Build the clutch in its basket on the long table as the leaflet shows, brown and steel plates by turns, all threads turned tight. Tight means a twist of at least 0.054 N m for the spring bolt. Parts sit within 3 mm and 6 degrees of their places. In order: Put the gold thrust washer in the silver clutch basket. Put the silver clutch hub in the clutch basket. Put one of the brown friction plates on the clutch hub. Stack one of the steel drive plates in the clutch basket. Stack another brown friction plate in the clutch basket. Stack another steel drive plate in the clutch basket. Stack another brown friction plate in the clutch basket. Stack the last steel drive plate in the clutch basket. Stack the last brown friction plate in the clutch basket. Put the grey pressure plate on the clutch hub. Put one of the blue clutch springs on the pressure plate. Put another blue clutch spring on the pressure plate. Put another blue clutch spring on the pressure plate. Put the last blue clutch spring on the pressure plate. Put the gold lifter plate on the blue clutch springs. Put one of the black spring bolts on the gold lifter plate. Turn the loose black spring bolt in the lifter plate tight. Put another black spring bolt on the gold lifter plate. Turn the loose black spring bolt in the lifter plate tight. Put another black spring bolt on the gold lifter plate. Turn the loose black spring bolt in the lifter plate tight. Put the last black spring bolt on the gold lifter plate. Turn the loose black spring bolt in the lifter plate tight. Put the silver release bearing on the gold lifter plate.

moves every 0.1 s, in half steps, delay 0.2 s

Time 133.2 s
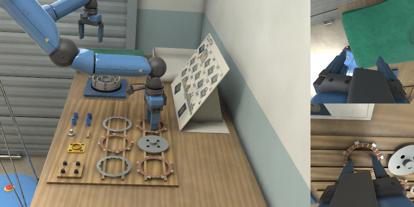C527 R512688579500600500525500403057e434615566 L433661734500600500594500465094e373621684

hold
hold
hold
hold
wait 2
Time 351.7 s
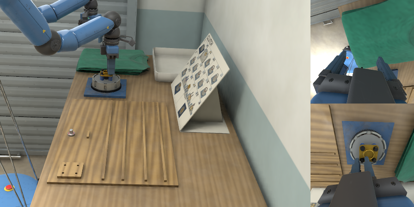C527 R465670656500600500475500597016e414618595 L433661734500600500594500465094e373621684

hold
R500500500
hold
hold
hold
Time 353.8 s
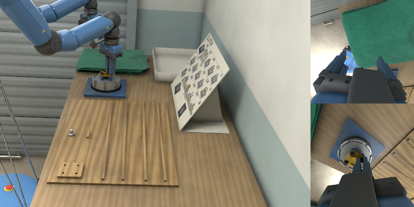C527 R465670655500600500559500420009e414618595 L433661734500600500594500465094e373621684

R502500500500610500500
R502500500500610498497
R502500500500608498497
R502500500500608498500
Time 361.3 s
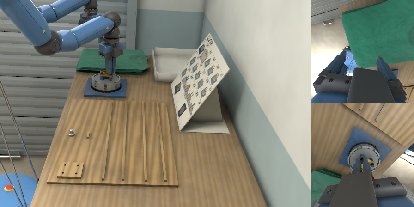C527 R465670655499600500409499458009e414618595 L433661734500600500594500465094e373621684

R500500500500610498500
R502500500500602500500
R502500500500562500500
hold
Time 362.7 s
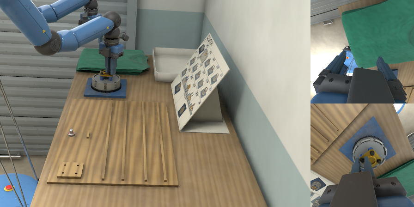C527 R465670655500600500411500546015e414618595 L433661734500600500594500465094e373621684

R500498500500400500500
R500498500500392500500
R500500500500392500500
R500500500500390500500
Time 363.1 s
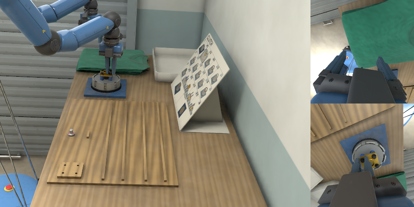C527 R465670656500600500402500482015e414618595 L433661734500600500594500465094e373621684

R500500498500390500500
R498498498500392500500
R500498500500392500500
R500500500500390500500
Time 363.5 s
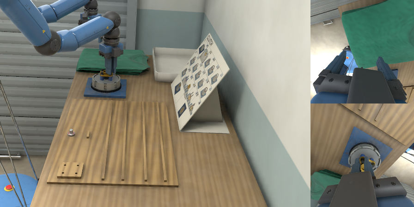C527 R465670655500600500448500415015e413618595 L433661734500600500594500465094e373621684

R500500500500390500500
R500500500500392500500
R500498500500392500500
R500498500500390500500
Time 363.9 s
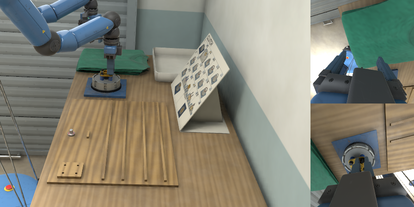C527 R465670655500600500519500402015e413618595 L433661734500600500594500465094e373621684

R500498500500392500500
R500500500500392500500
R498500500500390500500
R498500500500390500500
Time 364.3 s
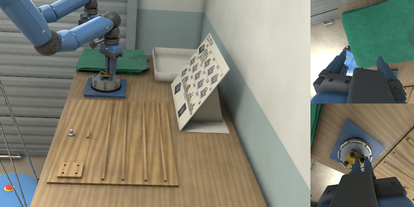C527 R465670655500600500585500448015e414618595 L433661734500600500594500465094e373621684

R500498500500392500500
R500498500500392500500
R500500498500416500500
R500500498500460498500
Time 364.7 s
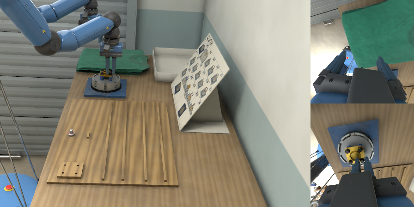C527 R465670656500600500592500538015e414618595 L433661734500600500594500465094e373621684

hold
R498500500500500500500
hold
R500498500500500500491
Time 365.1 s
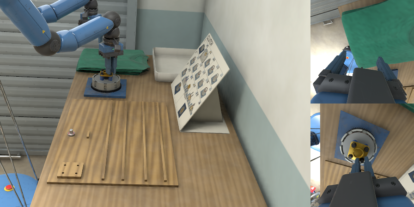C527 R465670655500600500584500554015e413618595 L433661734500600500594500465094e373621684

hold
hold
R500500500
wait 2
R500500500500524500497
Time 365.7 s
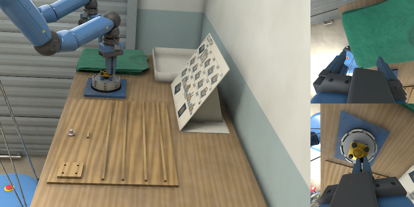C527 R465670655500600500584500554009e413618595 L433661734500600500594500465094e373621684

R500500500500568500497
R500500500500596500497
R500500500500604500497
R500500500500606500500
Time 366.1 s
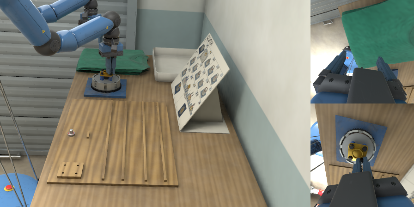C527 R465670655500600500597500523009e413618595 L433661734500600500594500465094e373621684

R500500500500606500500
R502500500500606500500
R502500500500606500500
R502500500500606500500
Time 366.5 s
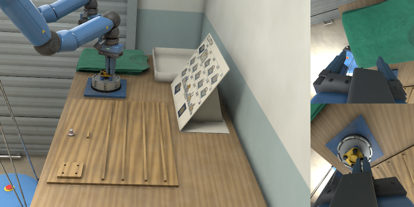C527 R465670655500600500584500445009e414618595 L433661734500600500594500465094e373621684

R502500500502606500500
R502500500502606498500
R502500500500606498500
R502500500500606500500
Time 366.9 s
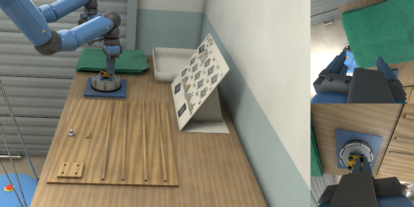C527 R465670655500600500517500402009e413618595 L433661734500600500594500465094e373621684

R502500500500606500500
R502500500500606500497
R502500500500606498497
R502500498500606498500
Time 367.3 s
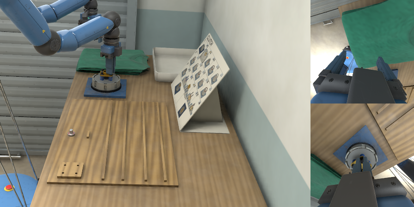C527 R465670656499600500433499426009e414618595 L433661734500600500594500465094e373621684

R502500498500606500500
R502500500500606500500
R500500500500606498500
R500500498500582498500
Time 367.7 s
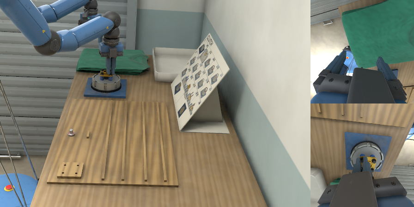C527 R465670656499600500400499498009e414618595 L433661734500600500594500465094e373621684

R502500498500540500500
R502500500
hold
hold
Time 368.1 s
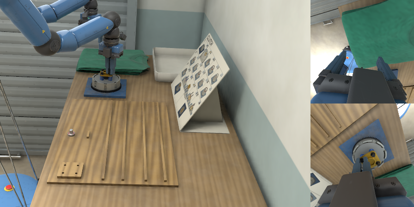C527 R465670655499600500406500535010e414618595 L433661734500600500594500465094e373621684

R500500500500500498510
hold
hold
hold
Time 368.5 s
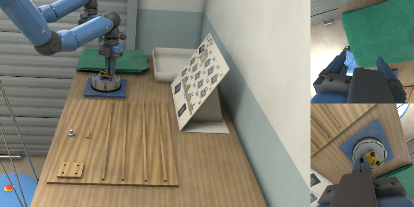C527 R465670655500600500406500535016e413618595 L433661734500600500594500465094e373621684

hold
hold
R500488500
R498476494
R490476461500496500500
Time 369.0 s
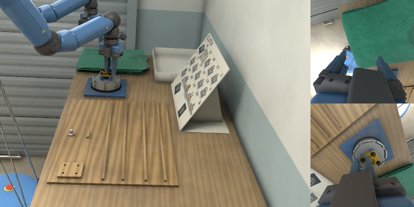C527 R465669655500600500406500535020e413618595 L433661734500600500594500465094e373621684

R482484425500492500500
R477496405500488502500
R473504396500488502500
R471510394500488500500
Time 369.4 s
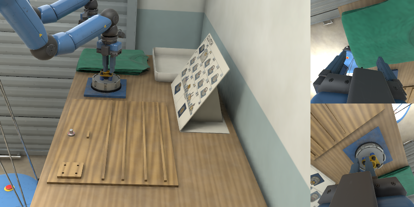C527 R463666645500600500405500531020e408624585 L433661734500600500594500465094e373621684

R473512396498488500500
R473512394498488500500
R473512394498488500500
R473512396498488500500
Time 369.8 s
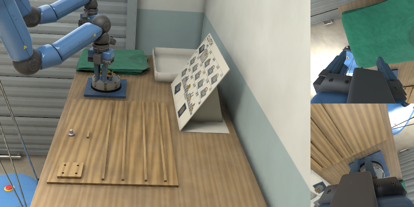C527 R456668618500600501402500521020e396631569 L433661734500600500594500465094e373621684

R473510396500488502500
R473510396500488502500
R475512397498488500500
R475512397498488500500
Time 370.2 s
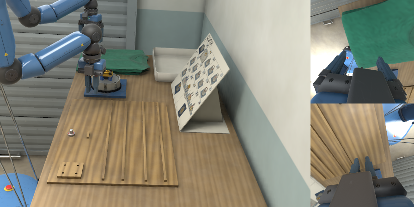C527 R450670595500600501401500511020e383633558 L433661734500600500594500465094e373621684

R473510396498488500500
R473512396498488500500
R475516399498488500500
R479522409498490500500
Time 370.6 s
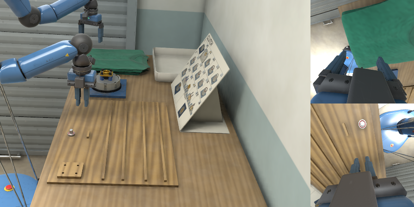C527 R445672575500600501400500503020e369632554 L433661734500600500594500465094e373621684

R482528425498492500500
R490530457
R499526486498498500500
R502516498
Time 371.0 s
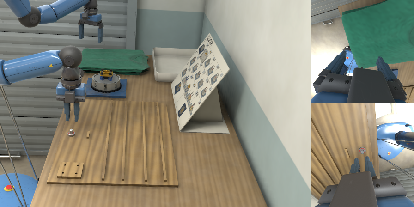C527 R440677557500600501400500496020e361631556 L433661734500600500594500465094e373621684

hold
hold
hold
R500514500
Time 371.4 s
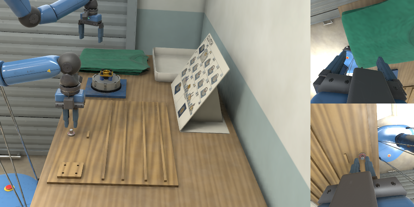C527 R441680556500600500400500496020e361631556 L433661734500600500594500465094e373621684

R500526500
R500528500
R498526500
R500518500
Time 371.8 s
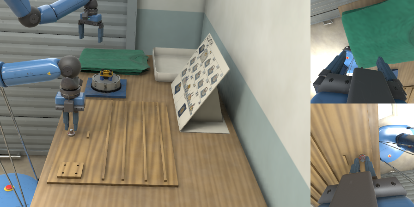C527 R441686556500600500400500496020e361631556 L433661734500600500594500465094e373621684

R500508500
R500502500
hold
hold
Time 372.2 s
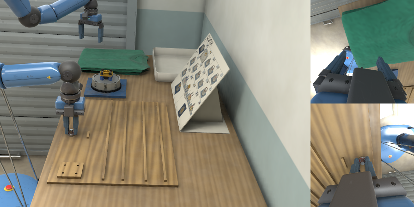C527 R440688556500600500400500496020e361631556 L433661734500600500594500465094e373621684

hold
R500498500500500500480
hold
R500500500
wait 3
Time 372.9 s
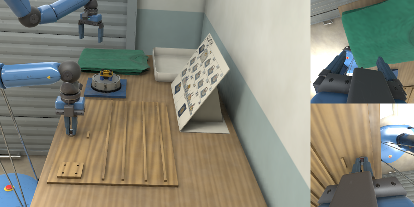C527 R440687556500600500400500496011e361631556 L433661734500600500594500465094e373621684

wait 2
R500486500
R502472506500498500500
R506464532500492500500
R511462563500486500500
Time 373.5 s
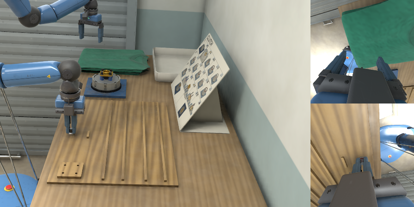C527 R441683558500600500400500494011e361631556 L433661734500600500594500465094e373621684

R516468585500480500500
R519474595502478500500
R519480597502480500500
R519480597502480500500
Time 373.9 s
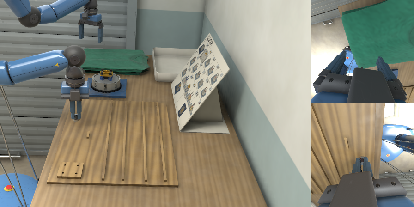C527 R444677574500600499402500481011e368632553 L433661734500600500594500465094e373621684

R519480597502478500500
R519480597502478500500
R519480599500480502500
R519480599500480500500
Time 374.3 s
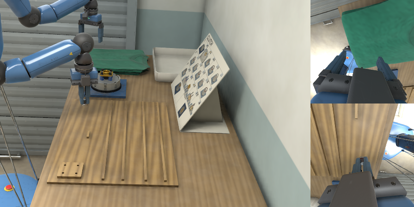C527 R448673598500600499407500464011e381633556 L433661734500600500594500465094e373621684

R519480597502478500500
R519480597502478500500
R519480597502480500500
R519480597502480500500
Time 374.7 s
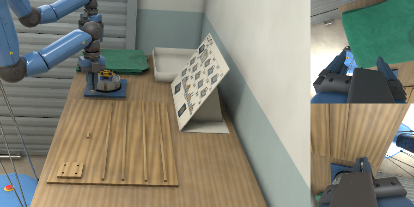C527 R452669618500600499413500451011e394632568 L433661734500600500594500465094e373621684

R519480595502478500500
R519480597500478500500
R517480597500480500500
R517482595502480500500
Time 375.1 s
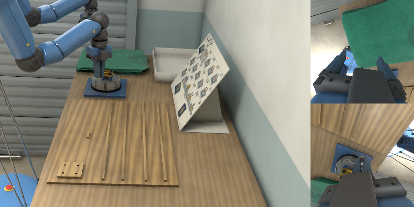C527 R457665639500600499422499437011e404626583 L433661734500600500594500465094e373621684

R516494585502482500500
R514504571502484500500
R508514540
R501518512
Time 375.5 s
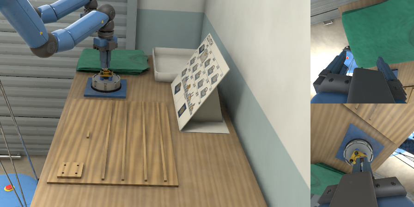C527 R460664660499600500432499427011e412618596 L433661734500600500594500465094e373621684

R500512498500500498500
hold
hold
hold
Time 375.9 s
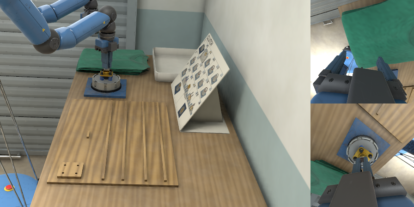C527 R461666660500600500432500426011e412617597 L433661734500600500594500465094e373621684

R500506498
R500512498
R500512498
R500510500
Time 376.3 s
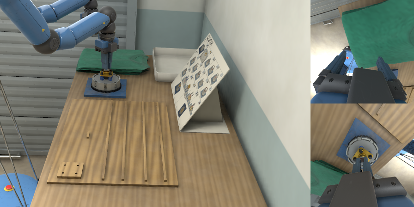C527 R461667660500600500432500426011e412618597 L433661734500600500594500465094e373621684

R500510500
R498512500
R500522500
R500526500
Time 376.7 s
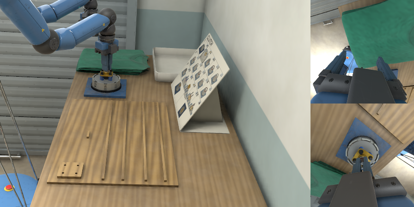C527 R460669660501600500432500426011e412618597 L433661733500600500594500465094e373621684

R500528498
R500534498
hold
R500532498
